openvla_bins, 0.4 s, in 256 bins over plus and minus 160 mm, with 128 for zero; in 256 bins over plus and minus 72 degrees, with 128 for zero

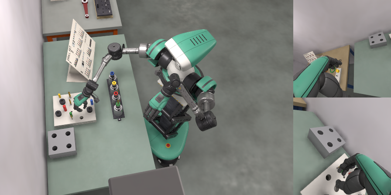R -439 75 1888, -6 51 86, -86 41 -31, 17, tips 15 31 125, 24 63 126, 6 63 125, -10 40 66, -21 39 60. L 36 65 1485, -8 52 85, 73 -55 40, 96, tips 15 12 123, 21 -106 124, 4 -106 125, -13 -107 122, -28 -104 102. Base. Camera 1834, 8 -52 -85

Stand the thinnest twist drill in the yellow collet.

75 148 136 128 126 125 46 128 128 128 128 128 128 128 128 128 128 128 128 128 128 128 128 128 128 128 128 128 255 128 128 128 128 128 128 128 128 128 128 128 128 128 128 128 128 128 128
